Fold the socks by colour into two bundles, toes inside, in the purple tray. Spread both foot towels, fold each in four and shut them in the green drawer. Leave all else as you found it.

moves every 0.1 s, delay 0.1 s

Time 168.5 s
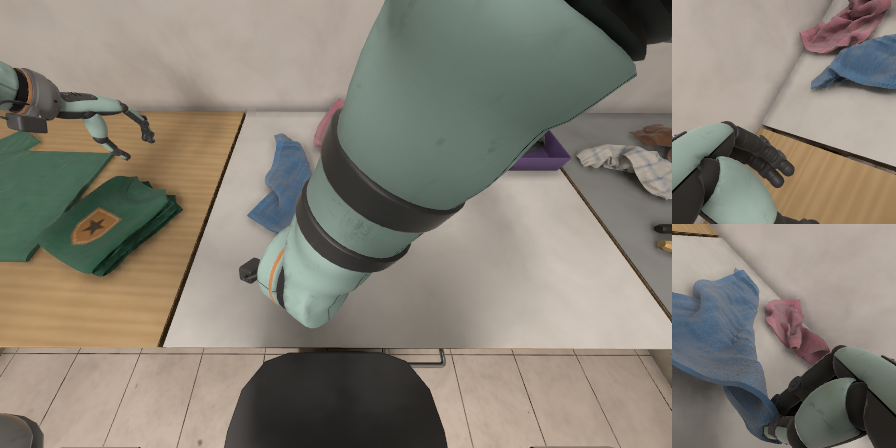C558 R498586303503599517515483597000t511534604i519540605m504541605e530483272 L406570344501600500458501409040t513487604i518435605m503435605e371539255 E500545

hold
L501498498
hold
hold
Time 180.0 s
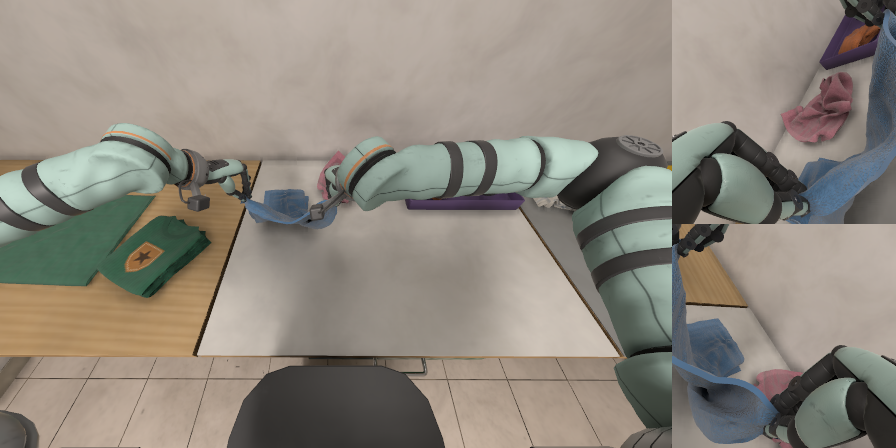C551 R502584339496599515469485594000t511535604i518539605m504540605e586543308 L453584344507599513451514414000t513468605i518458605m504457606e378551276 E500545

R501482499e500485494 L501482500e503480499
R501486500e500488494 L501486500499500500500e503483499
R501492500499500500500e500495496 L501492499e503490500
Le502498501
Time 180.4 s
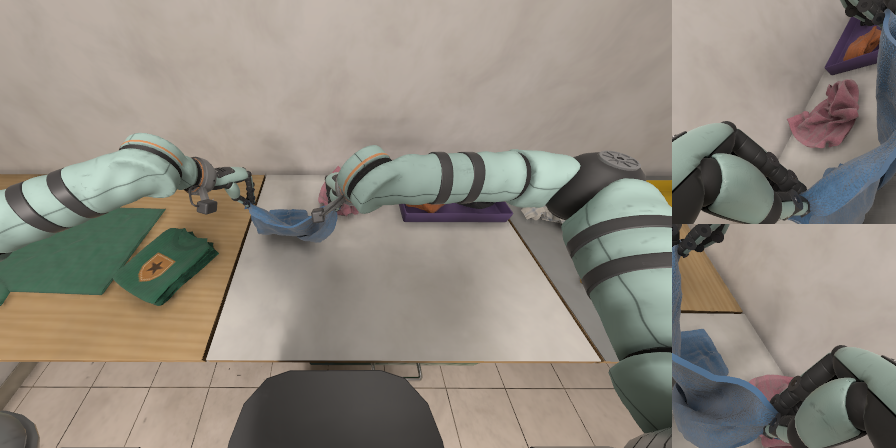C549 R502587344496599514469485594000t511535604i518540605m504540605e586548310 L453588348507599512451514414000t513468605i518458605m504457606e379554279 E500545

L501499500
hold
hold
hold
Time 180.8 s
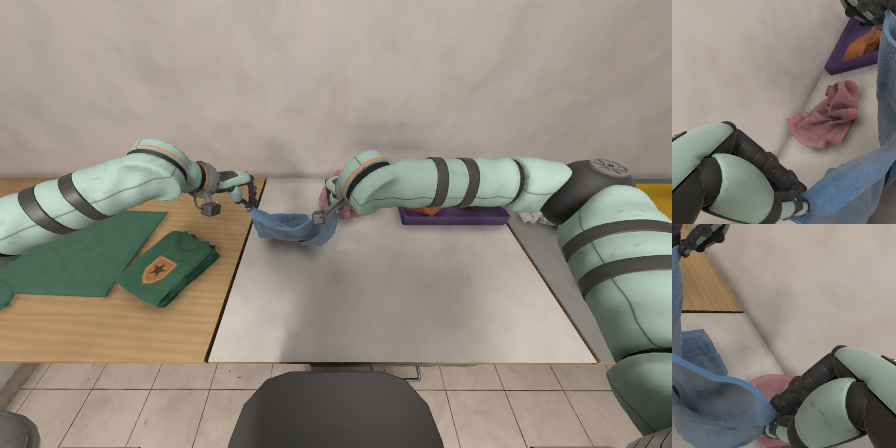C549 R502588344496599514469486594000t511535604i518539605m504540605e586548310 L453588348507599511451513414000t513468605i518458605m504457606e379554279 E500545

hold
hold
hold
R502490502503501502500 L499489500503498499500
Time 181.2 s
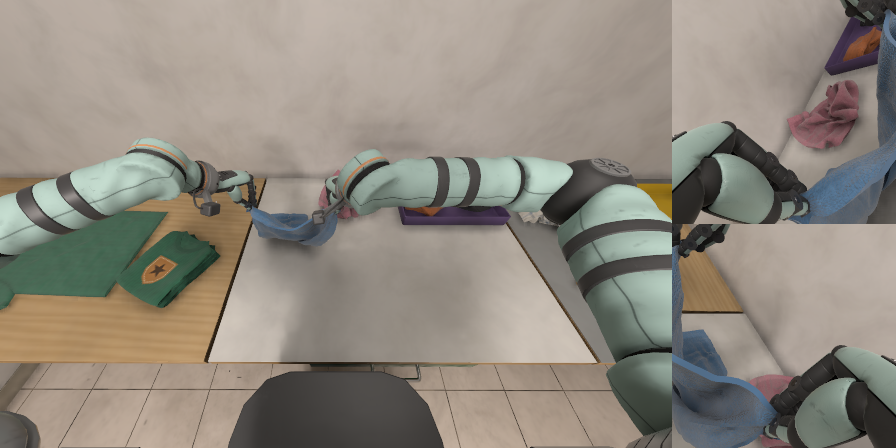C549 R502588344496599514469486594000t511535604i518540605m504540605e586548310 L453588348507599512451514414000t513468605i518458605m504457606e379554279 E500545

R503480505506502503500 L497479501506496497500
R503474506508502503500 L495474501508494496500
R503472506509502503500 L494472502509493496500
R503470507510502503500 L495469503510493496500
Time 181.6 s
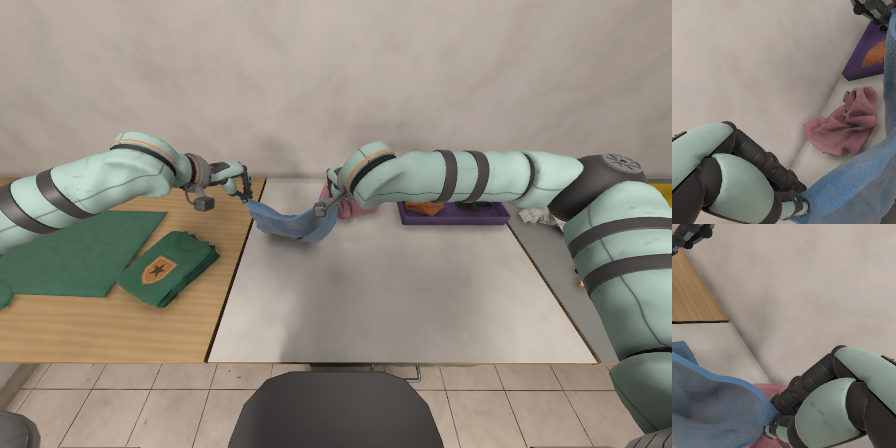C549 R502580347493597523472476593000t511535604i518539605m504540605e587545309 L451580350510597521458524412000t513468605i518458605m504457606e377551276 E500545

R503468509510503503500 L495467503510492496500
R503466509510503503500 L495467503510492496500
R502465508511503503500 L495465504510493497500
R501462508511503503500 L496461504511493497500
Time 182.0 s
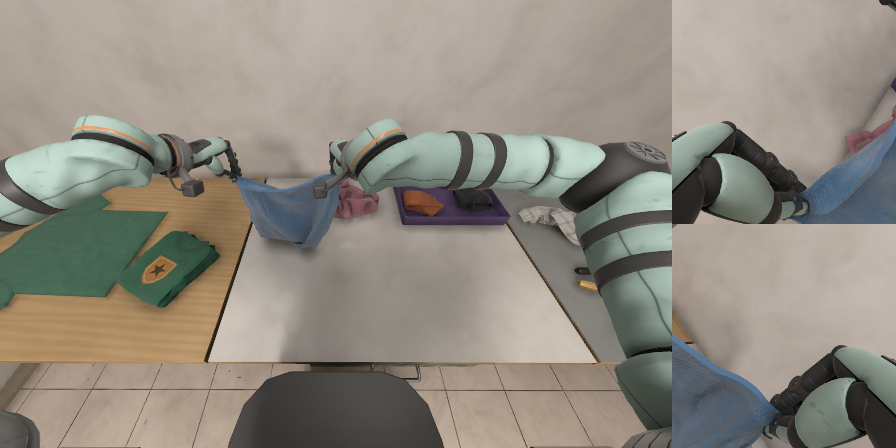C549 R503566351490592538477461589000t511535604i518539605m504540605e588540309 L448566352513592537470539413000t513468605i518459605m504457606e375547274 E500545

R501459507510503503500 L497458505511493497500
R501455507511503503500 L497456505510494498500
R502454508511503502500 L497454505510494498500
R502458507510503502500e496481498 L498458505510494498500
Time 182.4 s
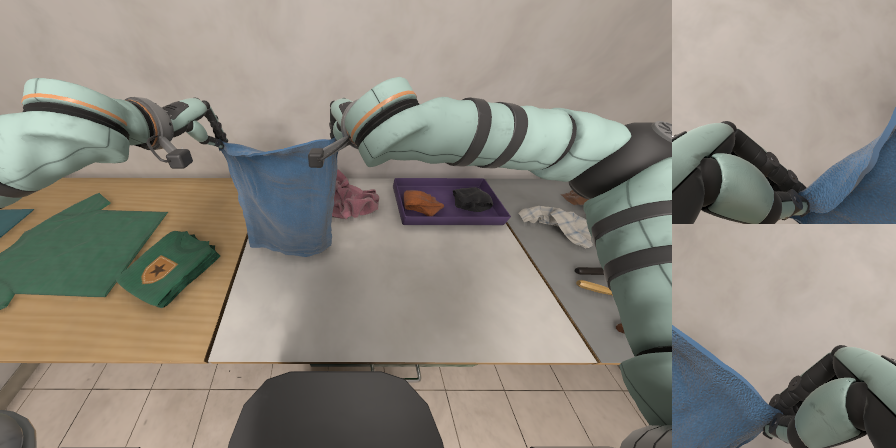C549 R503547356488584552482446582000t511535604i518539605m504540605e586533309 L446547356512585552480553418000t513468605i518459605m504457606e376543275 E500545

R501465505508503502500e496486499 L499464504509495498500
R501479502505502501500e496494500 L500478502505497499500
R501492500e499498500 L500492500
hold
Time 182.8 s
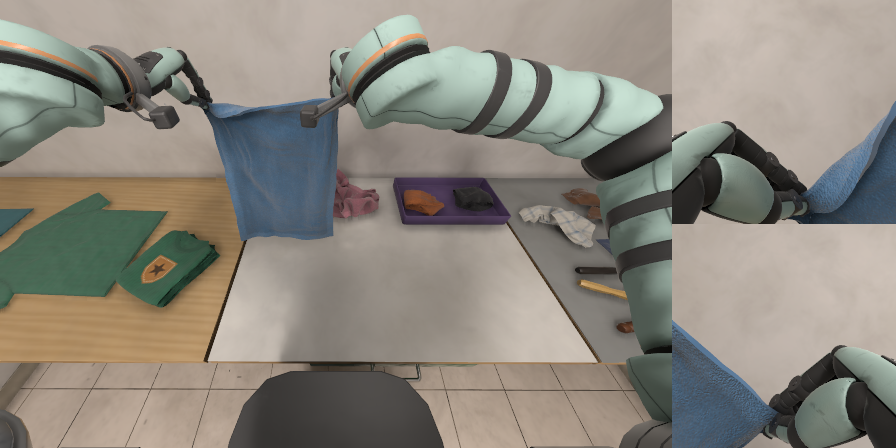C549 R503535358489579561486438578000t511535604i518539605m504540605e585528308 L445535358511579561486562422000t513468605i518459605m504457606e377540277 E500545

hold
hold
hold
B497502500
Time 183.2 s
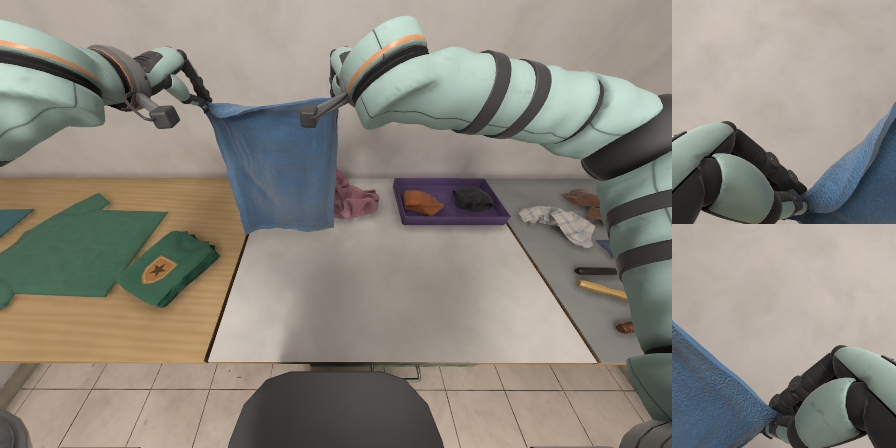C549 R503535358489579561486438577000t511535604i518539605m504540605e585528308 L445535358511579561486562422000t513468605i518459605m504457606e377541277 E500545

B488508500
B477517500
B466525500
R493495490501500500500 B458530500
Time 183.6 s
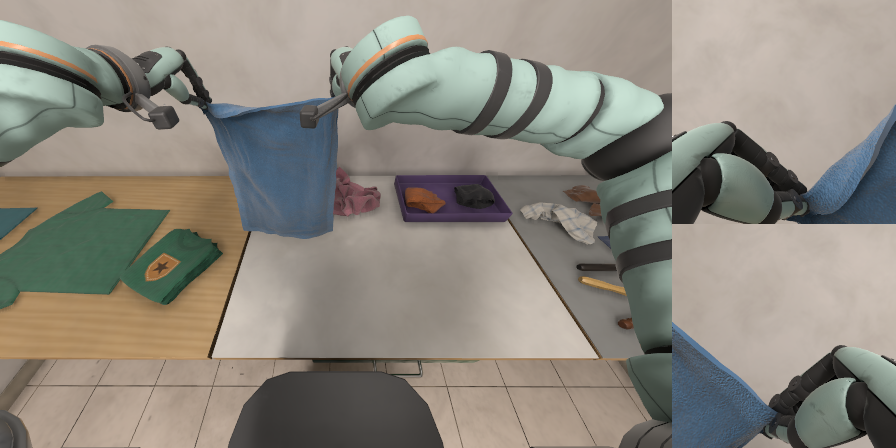C549 R503536357489579560486439578000t511535604i518539605m504540605e581528303 L445535357510579560486561422000t513468605i518459605m504457606e373540271 E500545

B454533500
R498498497 B454533500
B458531499
L505500505 B466525499
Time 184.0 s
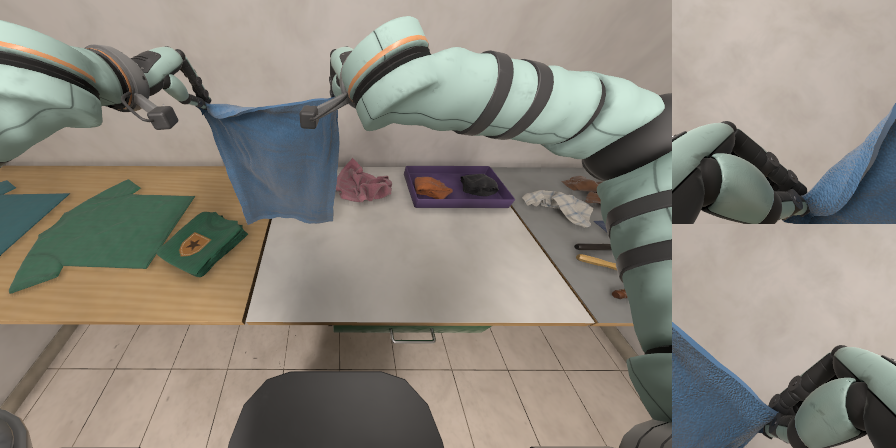C549 R503535358489578561486438577000t511535604i518539605m504540605e585529308 L445535358511578561487562423000t513468605i518459605m504457606e377541277 E500545

L506500505 B476518500
B487509500
hold
hold
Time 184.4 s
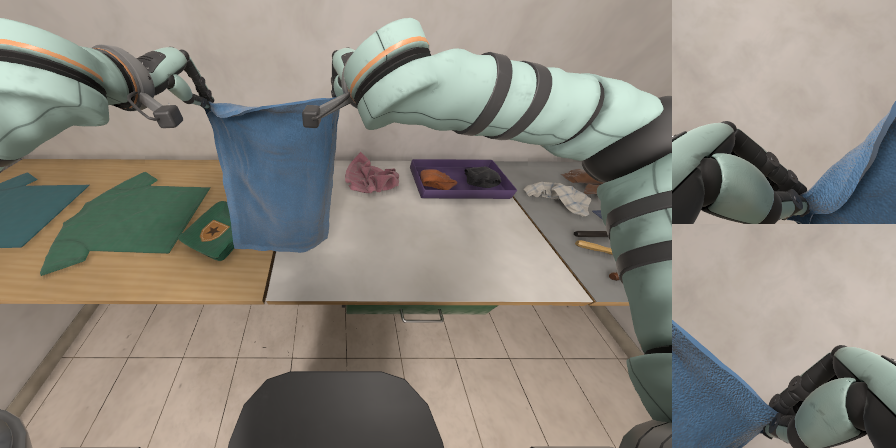C549 R504535359489578561486438577000t511535604i518539605m504540605e588529310 L446535358511579561487562423000t513468605i518459605m504457606e380541280 E500545

hold
hold
hold
hold
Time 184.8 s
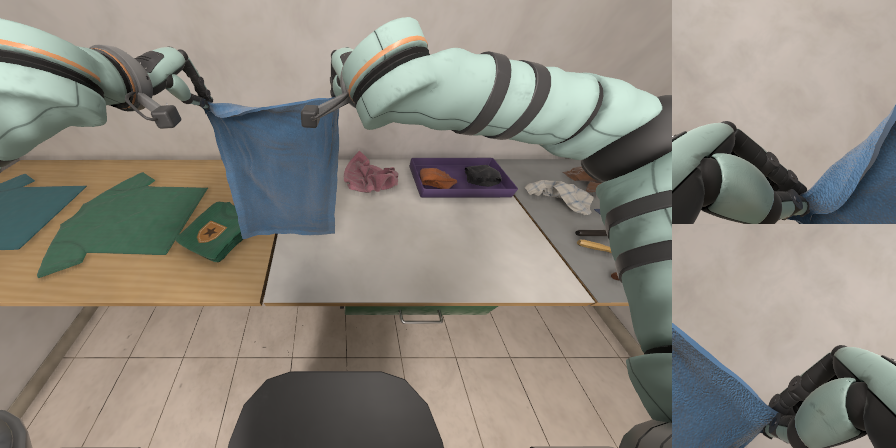C549 R503535358489579561486438578000t511535604i518539605m504540605e585528307 L445535358510579561486561422000t513468605i518459605m504457606e377541276 E500545

hold
hold
hold
hold
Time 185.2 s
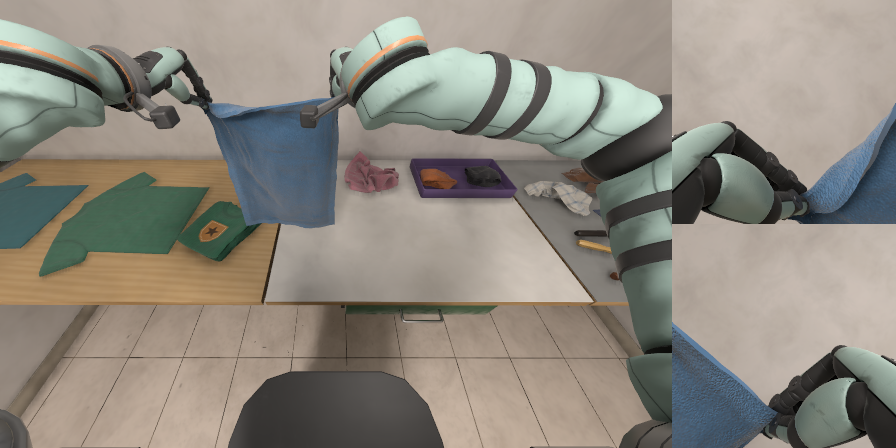C549 R503535358489579561486438577000t511535604i518539605m504540605e585529308 L445535358511579561486562422000t513468605i518459605m504457606e378541277 E500545

hold
hold
hold
hold
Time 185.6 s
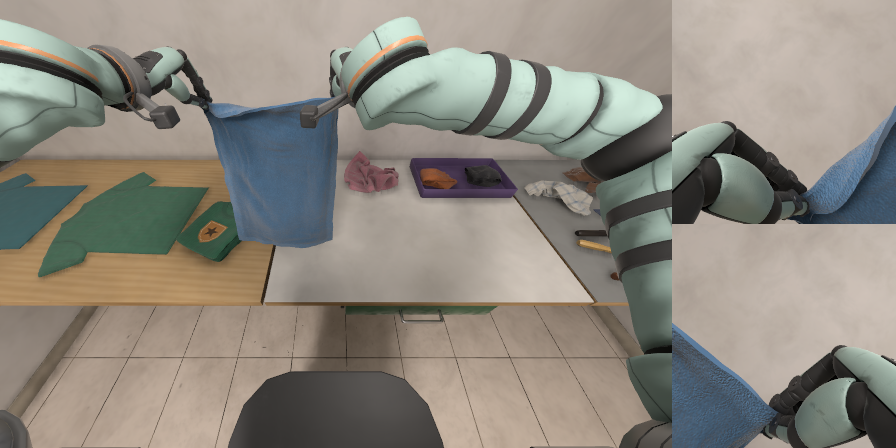C549 R503535358489579561486438577000t511535604i518539605m504540605e585528308 L445535358511579561486562422000t513468605i518459605m504457606e377541277 E500545

hold
hold
hold
hold
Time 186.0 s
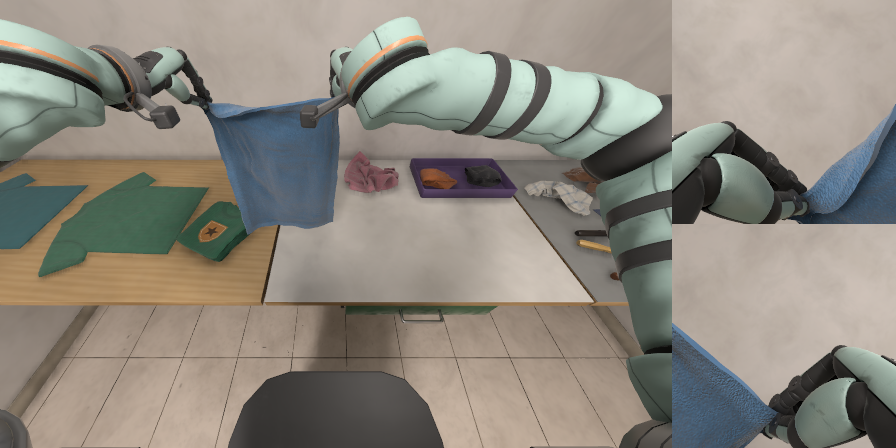C549 R503535358489579561486438577000t511535604i518539605m504540605e585529308 L445535358511579561486562422000t513468605i518459605m504457606e377541277 E500545

hold
hold
hold
hold
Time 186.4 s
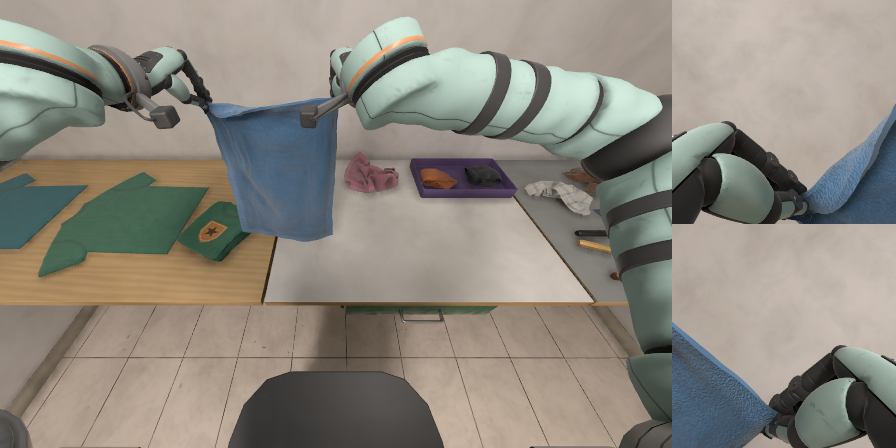C549 R503535358489579561486438577000t511535604i518539605m504540605e585529308 L445535358511579561486562422000t513468605i518459605m504457606e377541277 E500545

hold
hold
hold
hold
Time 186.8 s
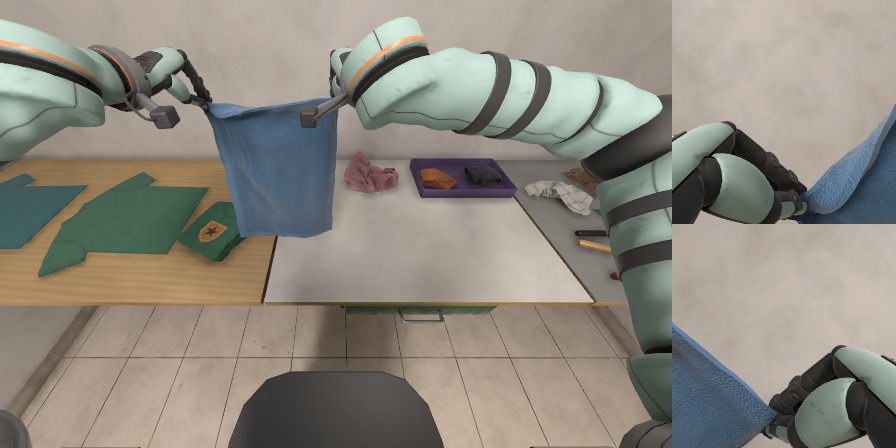C549 R503535358489579561486438577000t511535604i518539605m504540605e585529308 L445535358511579561486562422000t513468605i518459605m504457606e377541277 E500545

hold
hold
hold
hold
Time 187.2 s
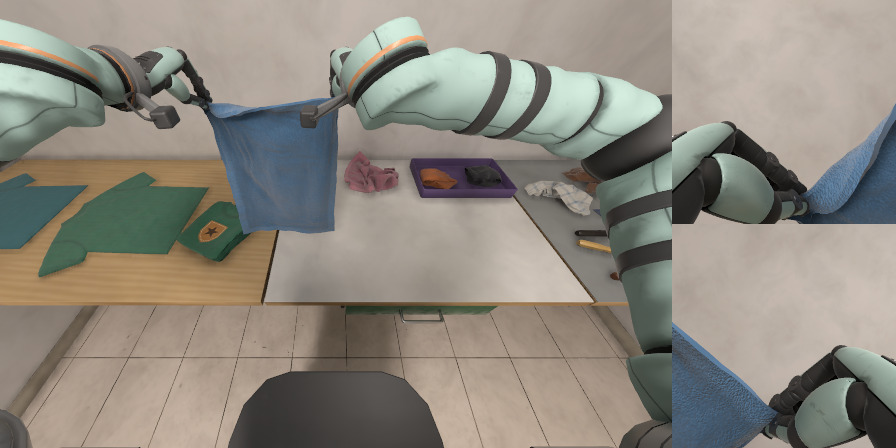C549 R503535358489579561486438577000t511535604i518539605m504540605e585529308 L445535358511579561486562422000t513468605i518459605m504457606e377541277 E500545

hold
hold
hold
hold
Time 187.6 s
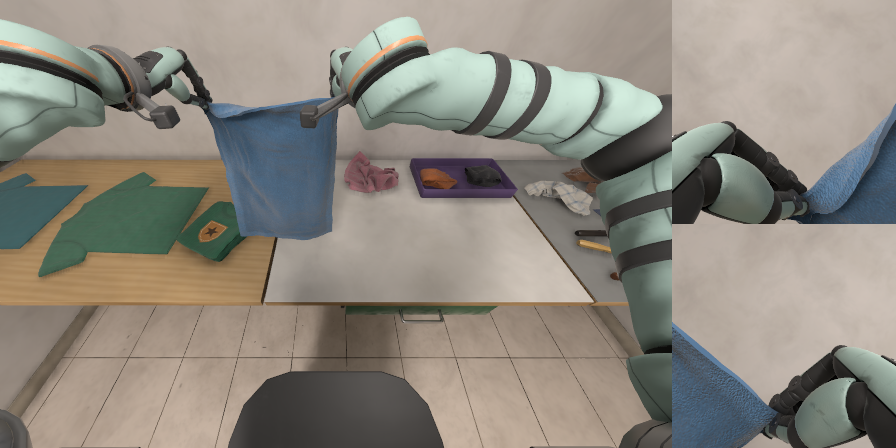C549 R503535358489579561486438577000t511535604i518539605m504540605e585529308 L445535358511579561486562422000t513468605i518459605m504457606e377541277 E500545

hold
hold
hold
hold
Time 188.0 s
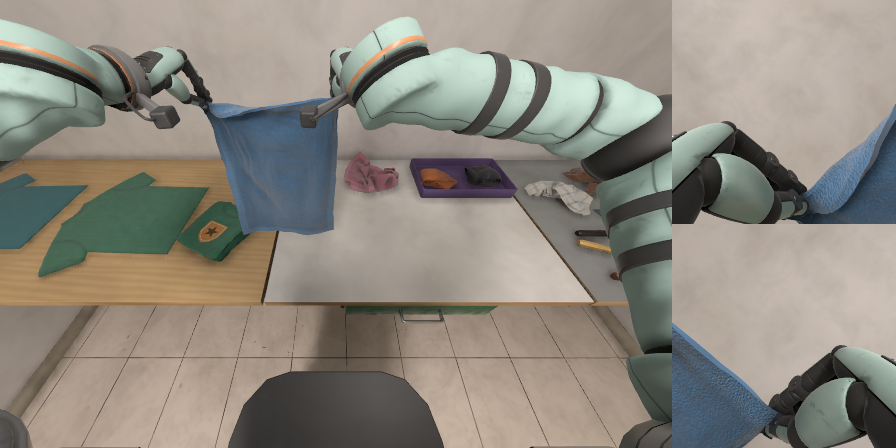C549 R503535358489579561486438577000t511535604i518539605m504540605e585529308 L445535358511579561486562422000t513468605i518459605m504457606e377541277 E500545

hold
hold
hold
hold
